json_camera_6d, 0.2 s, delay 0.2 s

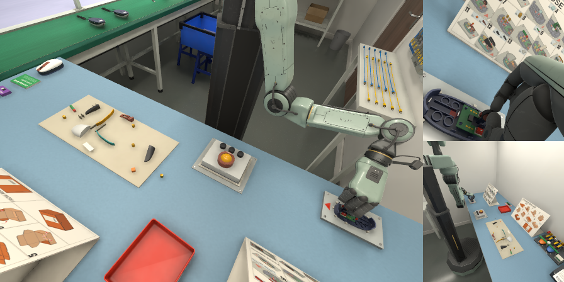R 435 212 630, -18 73 66, -54 49 -69, 0, tips 22 45 128, 25 66 130, 8 54 77, -14 50 69. Base. Camera 621, 11 -64 -76
{"arm": {"position": [0.435, 0.212, 0.630], "rotation": [0.821, 0.483, -0.304, -0.540, 0.486, -0.687], "gripper": 0.000, "thumb": [0.022, 0.045, 0.128], "index": [0.025, 0.066, 0.130], "middle": [0.008, 0.054, 0.077], "ring": [-0.014, 0.050, 0.069]}, "base": [0.000, 0.000, 0.000]}

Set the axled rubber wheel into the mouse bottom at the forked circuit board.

{"arm": {"position": [0.434, 0.214, 0.633], "rotation": [0.823, 0.480, -0.304, -0.539, 0.488, -0.687], "gripper": 0.000, "thumb": [0.022, 0.048, 0.127], "index": [0.026, 0.062, 0.128], "middle": [0.008, 0.054, 0.077], "ring": [-0.014, 0.051, 0.069]}, "base": [0.000, 0.000, 0.000]}
